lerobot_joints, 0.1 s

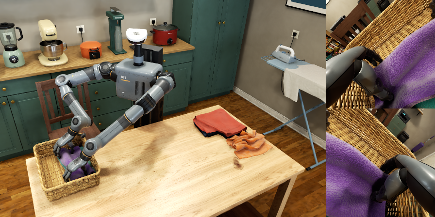R joints 51 66 -80 115 28 -80 114, 560 -250 795, 2 -3 -100, 78 -63 3, 61, tips 17 12 124, 27 86 126, 6 92 125, -17 91 121. L joints 92 18 -118 65 76 -16 50, 691 -81 794, 3 -2 -100, -78 63 -4, 85, tips 17 7 123, 28 -94 125, 6 -95 125, -17 -94 121. Torso joints 609. Base. Camera 1532 722 1915, -80 -29 -53, -36 93 3
{"right_j1.pos": 51.2, "right_j2.pos": 66.3, "right_j3.pos": -80.4, "right_j4.pos": 115.0, "right_j5.pos": 28.0, "right_j6.pos": -80.0, "right_j7.pos": 114.0, "right_grip.pos": 63, "right_thumb_x.pos": 17.0, "right_thumb_y.pos": 11.5, "right_thumb_z.pos": 124.5, "right_index_x.pos": 27.1, "right_index_y.pos": 86.1, "right_index_z.pos": 125.7, "right_middle_x.pos": 5.6, "right_middle_y.pos": 91.7, "right_middle_z.pos": 124.6, "right_ring_x.pos": -16.5, "right_ring_y.pos": 90.7, "right_ring_z.pos": 121.1, "left_j1.pos": 91.5, "left_j2.pos": 18.3, "left_j3.pos": -118.3, "left_j4.pos": 64.9, "left_j5.pos": 76.2, "left_j6.pos": -16.4, "left_j7.pos": 49.8, "left_grip.pos": 89, "left_thumb_x.pos": 17.1, "left_thumb_y.pos": 7.0, "left_thumb_z.pos": 122.9, "left_index_x.pos": 27.9, "left_index_y.pos": -94.3, "left_index_z.pos": 124.9, "left_middle_x.pos": 5.6, "left_middle_y.pos": -94.7, "left_middle_z.pos": 124.6, "left_ring_x.pos": -16.8, "left_ring_y.pos": -94.2, "left_ring_z.pos": 121.1, "t1.pos": 608.8, "forward.pos": 0.0, "left.pos": 0.0, "turn_left.pos": 0.0}

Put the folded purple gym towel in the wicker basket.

{"right_j1.pos": 50.9, "right_j2.pos": 66.3, "right_j3.pos": -80.5, "right_j4.pos": 115.1, "right_j5.pos": 27.5, "right_j6.pos": -79.9, "right_j7.pos": 114.4, "right_grip.pos": 32, "right_thumb_x.pos": 18.0, "right_thumb_y.pos": 31.5, "right_thumb_z.pos": 121.5, "right_index_x.pos": 26.1, "right_index_y.pos": 74.1, "right_index_z.pos": 124.7, "right_middle_x.pos": 5.6, "right_middle_y.pos": 82.7, "right_middle_z.pos": 124.5, "right_ring_x.pos": -15.5, "right_ring_y.pos": 84.7, "right_ring_z.pos": 121.1, "left_j1.pos": 91.6, "left_j2.pos": 18.2, "left_j3.pos": -118.0, "left_j4.pos": 64.9, "left_j5.pos": 78.6, "left_j6.pos": -16.9, "left_j7.pos": 47.6, "left_grip.pos": 87, "left_thumb_x.pos": 16.7, "left_thumb_y.pos": 6.7, "left_thumb_z.pos": 122.5, "left_index_x.pos": 28.4, "left_index_y.pos": -93.9, "left_index_z.pos": 124.9, "left_middle_x.pos": 5.6, "left_middle_y.pos": -94.3, "left_middle_z.pos": 124.7, "left_ring_x.pos": -16.6, "left_ring_y.pos": -94.4, "left_ring_z.pos": 121.1, "t1.pos": 609.2, "forward.pos": 0.0, "left.pos": 0.0, "turn_left.pos": 0.0}
